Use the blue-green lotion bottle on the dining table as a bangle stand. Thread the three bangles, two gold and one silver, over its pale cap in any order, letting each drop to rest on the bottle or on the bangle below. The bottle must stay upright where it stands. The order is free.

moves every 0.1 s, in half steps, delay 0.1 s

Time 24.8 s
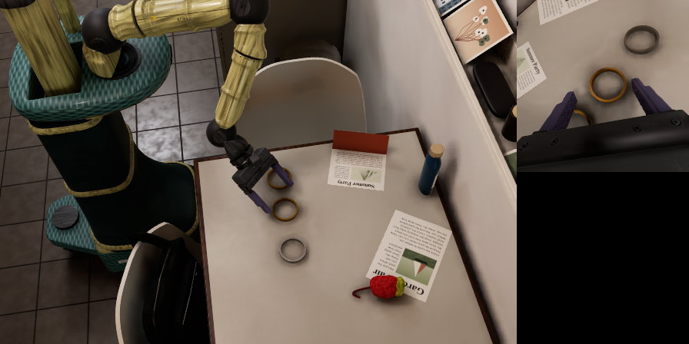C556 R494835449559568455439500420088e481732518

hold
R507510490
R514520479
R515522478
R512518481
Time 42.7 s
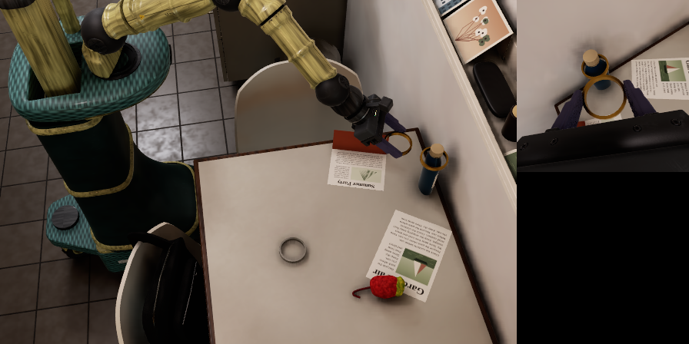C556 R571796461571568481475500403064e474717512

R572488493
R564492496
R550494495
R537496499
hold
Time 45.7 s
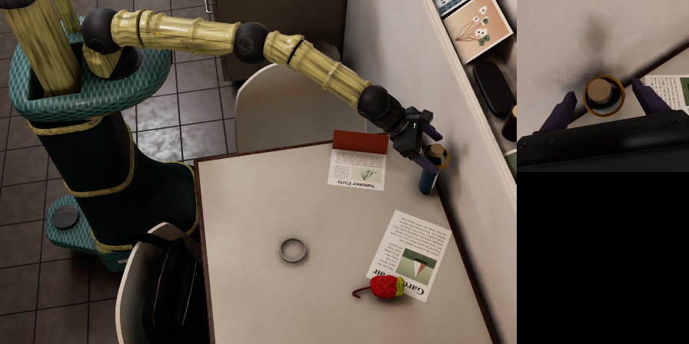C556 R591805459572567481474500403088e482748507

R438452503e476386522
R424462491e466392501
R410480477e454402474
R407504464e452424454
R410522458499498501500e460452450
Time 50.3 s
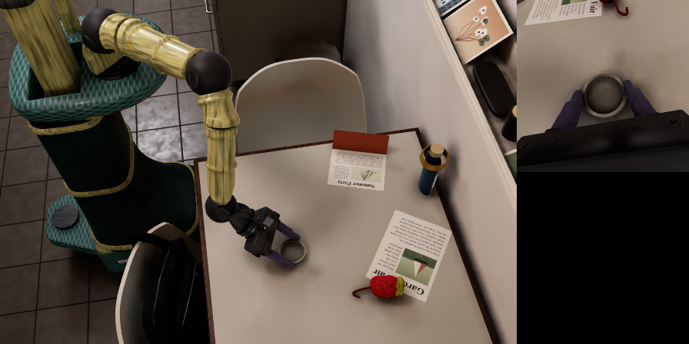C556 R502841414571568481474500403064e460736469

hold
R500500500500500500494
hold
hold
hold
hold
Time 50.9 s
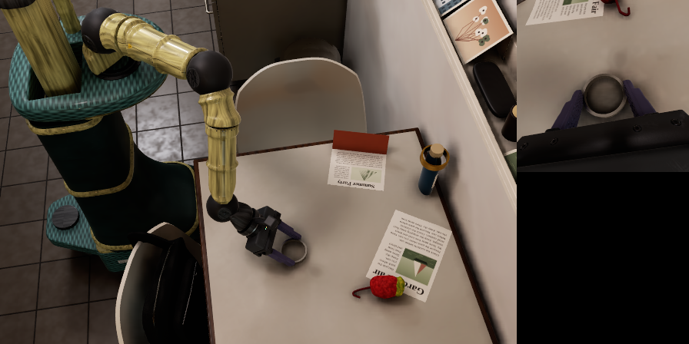C556 R502841414571568481474500403063e460736470

R507470502
R518440508
R534422523
R551420529
R568428532501500501500
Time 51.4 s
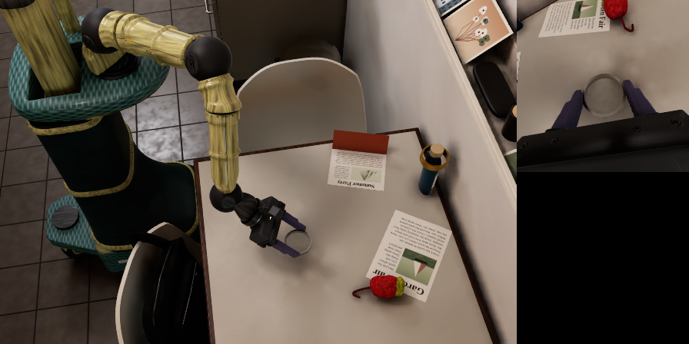C556 R507831417571567481474500403063e461727475

R576436536
R580444540
R583450543
R587454545
R589458546
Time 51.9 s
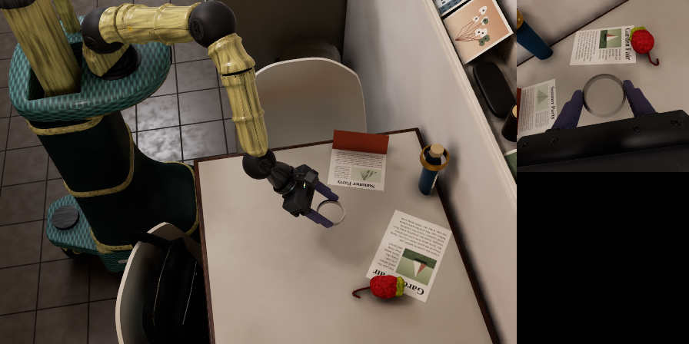C556 R528814427571568481474500403063e464716487

R587458547
R585458544
R586458546500500497500
R590462548
R591466549
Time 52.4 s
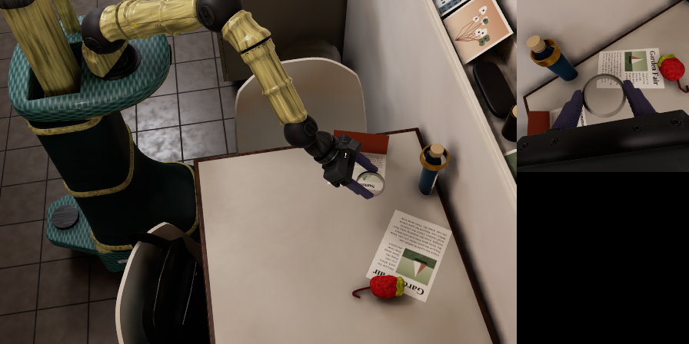C556 R552802439571568481474500403063e468715497

R592466546
R592470546
R592478546
R582484542
R569490534
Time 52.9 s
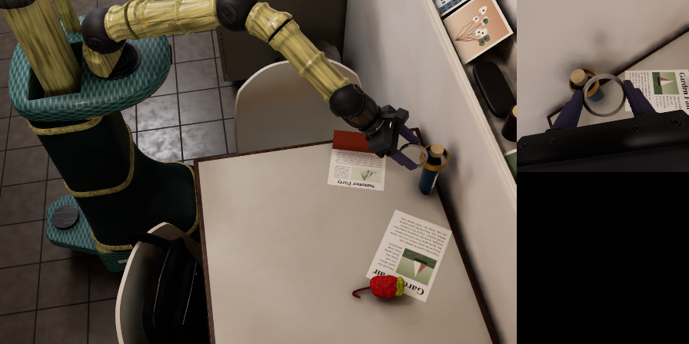C556 R578794452571568481475500403063e477726507

R556494525
R540498517
R521500511503500500500
R506498503
hold
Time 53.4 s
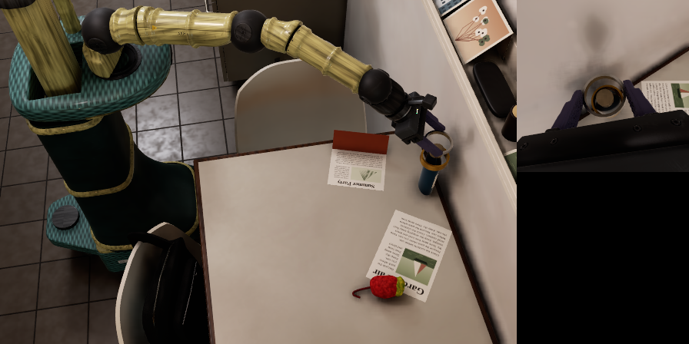C556 R592793459571568481474500403063e481743507

R497498500
hold
hold
hold
hold
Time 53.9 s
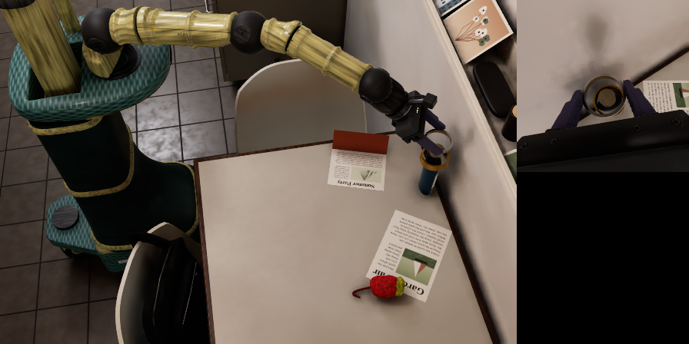C556 R592793460571568482475501403063e481743507

R499498493
R500500492
R500500494
hold
hold
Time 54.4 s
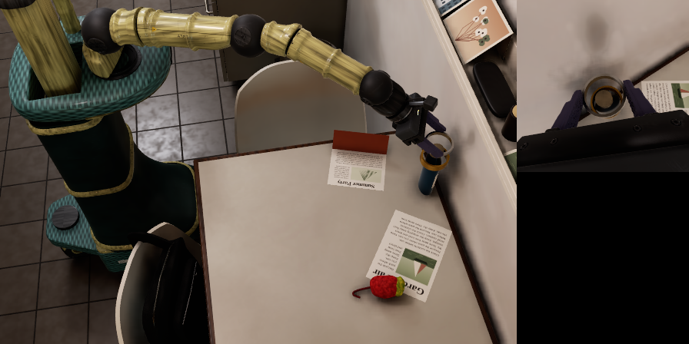C556 R592793458571568482474501403063e481744506

hold
R499518501
R504540507
R507548510
R503540506
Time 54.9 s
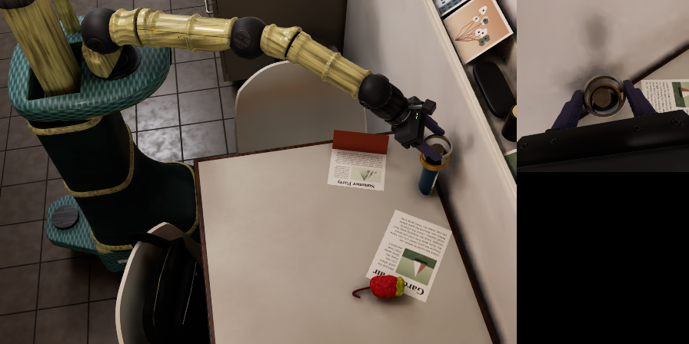C556 R592797458571568482474501403063e481747505

R499524501
R499518499500500500524
hold
hold
hold
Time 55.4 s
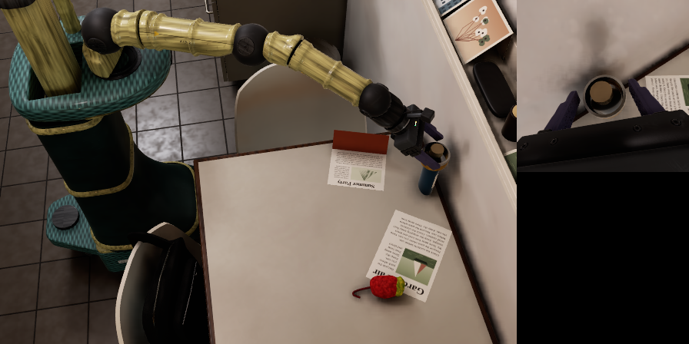C556 R592805459571568482475501403087e482751505

R499500499
hold
hold
hold
hold
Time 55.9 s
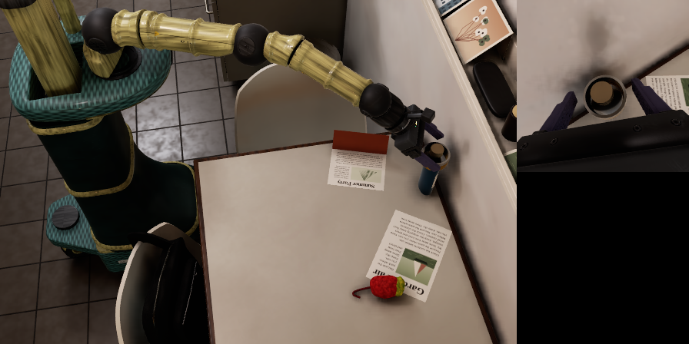C556 R592805459571568482475501403087e482751506

R500500497
R499500496
R490486498
R477466505
R461452511e493402542
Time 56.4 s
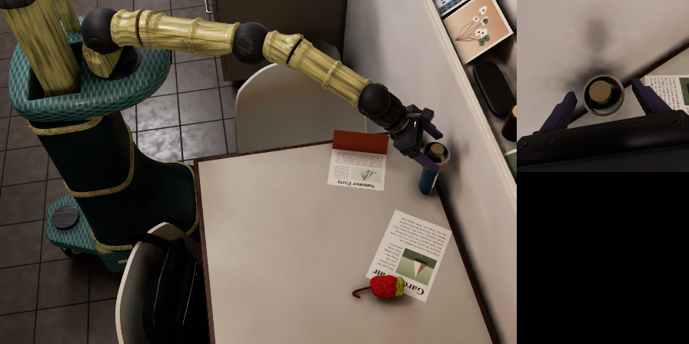C556 R591804459571568482474501403087e482748506

R446452515
R437456517
R430458518
R424460518
R436468519
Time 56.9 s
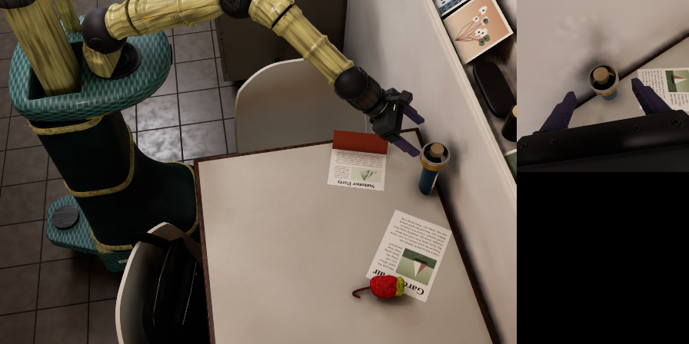C556 R577791462571567481474501403087e475719514

R453478516
R471488510
R487496504
hold
hold
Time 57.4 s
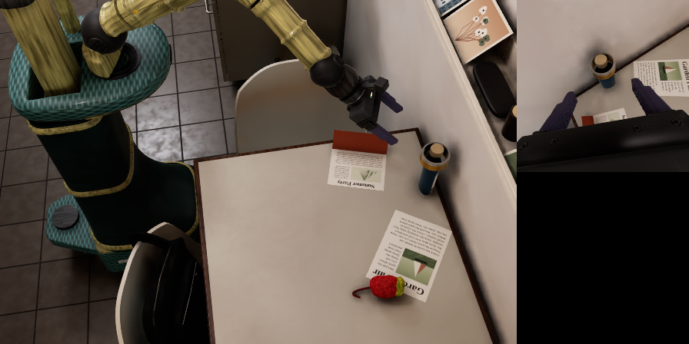C556 R565785466571568482474501403087e468704514

hold
hold
hold
R499500499
hold
R497498500
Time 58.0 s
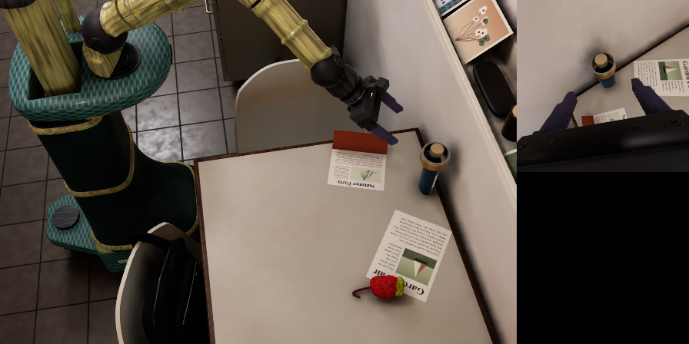C556 R566786466571568482474501403087e468705514

R496496501
hold
R501502499
R500500497
hold
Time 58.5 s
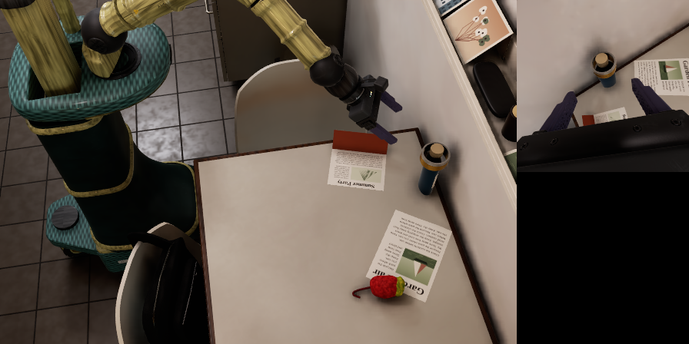C556 R565786466571568482474501403087e467704514

hold
R500500500
hold
hold
hold
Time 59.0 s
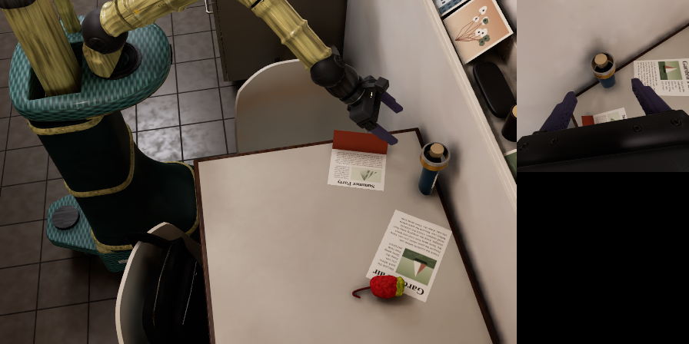C556 R566786466571568482474501403087e468704514

R500498503
hold
R501500504
hold
hold
